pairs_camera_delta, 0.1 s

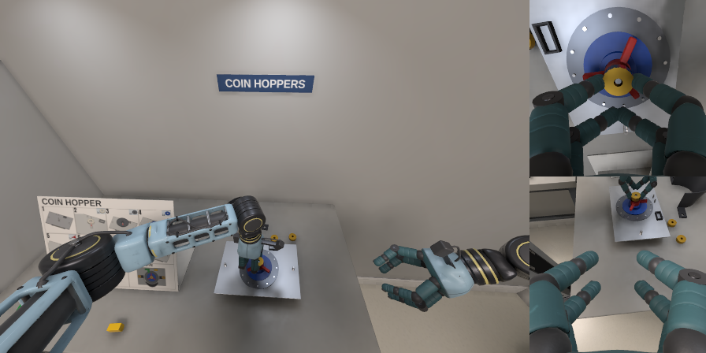R 274 226 413, -77 41 48, 15 -62 77, 38, tips 19 -27 131, 19 27 131, -19 27 131, -19 -27 131. L -38 261 580, 0 78 63, -21 62 -76, 21, tips 20 19 129, 19 -18 130, -19 -4 125, -19 5 125. Base. Camera 663, 0 -78 -63

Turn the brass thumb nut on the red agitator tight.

R: position x=+0 y=+0 z=+0 thumb thumb_x=+0 thumb_y=+0 thumb_z=+0 index index_x=+0 index_y=+0 index_z=+0 middle middle_x=+0 middle_y=+1 middle_z=+0 ring ring_x=+0 ring_y=+0 ring_z=+0 | L: position x=+1 y=-1 z=+0 rotation rx=-0.1 ry=+0.8 rz=+0.5 grip=-15 thumb thumb_x=-1 thumb_y=-19 thumb_z=-8 index index_x=+0 index_y=+29 index_z=-15 middle middle_x=+0 middle_y=+18 middle_z=-12 ring ring_x=+0 ring_y=-18 ring_z=-12 | base forward=+0 left=+0 turn_left=+0.0
